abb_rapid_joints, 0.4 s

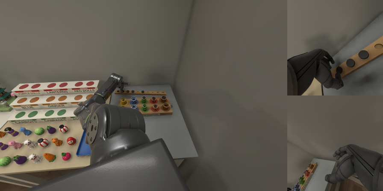R joints -5 50 -47 136 15 -18 111, 308 -3 148, -8 99 -14, 97 4 -25, 55, tips 12 6 104, 20 73 106, 6 73 105, -9 34 55, -18 32 50. L joints -35 45 57 70 38 -53 26, 163 778 30, 0 0 -100, -28 -96 0, 19, tips 14 -18 90, 14 -62 91, 6 -37 62, -9 -33 56, -18 -33 50. Torso joints 752. Base. Head 69 44. Camera 80 79 627, 26 67 -69, 93 -36 0
T_ROB_R: MoveAbsJ [-4.5,50.5,-46.7,136.5,14.8,-17.7,110.7], vmax, fine, tool0;
T_ROB_R: g_MoveTo 54.8;
T_ROB_R: Set_thumb [12.4,5.5,104.3];
T_ROB_R: Set_index [20.2,73.2,105.6];
T_ROB_R: Set_middle [5.5,72.7,105.1];
T_ROB_R: Set_ring [-8.6,33.5,55.5];
T_ROB_R: Set_little [-18.1,32.4,50.4];
T_ROB_L: MoveAbsJ [-35.3,44.5,56.6,70.4,37.6,-53.3,26.3], vmax, fine, tool0;
T_ROB_L: g_MoveTo 19.1;
T_ROB_L: Set_thumb [13.9,-17.5,90.4];
T_ROB_L: Set_index [14.2,-61.7,91.3];
T_ROB_L: Set_middle [5.6,-36.7,61.9];
T_ROB_L: Set_ring [-8.6,-33.5,55.7];
T_ROB_L: Set_little [-17.8,-33.2,50.2];
Set_torso [752.4];
Set_base [0.0,0.0,0.0];
Set_head [69.2,43.8];

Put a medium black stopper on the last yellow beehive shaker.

T_ROB_R: MoveAbsJ [-4.5,50.4,-46.7,136.4,14.8,-17.8,110.7], vmax, fine, tool0;
T_ROB_R: Set_thumb [12.4,5.3,104.3];
T_ROB_R: Set_index [20.2,73.4,105.6];
T_ROB_R: Set_middle [5.5,72.2,105.0];
T_ROB_R: Set_ring [-8.6,33.6,54.9];
T_ROB_R: Set_little [-17.9,32.3,50.5];
T_ROB_L: MoveAbsJ [-35.2,44.3,56.5,70.5,37.2,-53.0,26.5], vmax, fine, tool0;
T_ROB_L: g_MoveTo 19.2;
T_ROB_L: Set_thumb [13.6,-17.0,90.4];
T_ROB_L: Set_index [13.8,-61.7,91.9];
T_ROB_L: Set_middle [5.6,-37.0,61.2];
T_ROB_L: Set_ring [-8.6,-33.5,55.6];
T_ROB_L: Set_little [-17.6,-33.3,50.3];
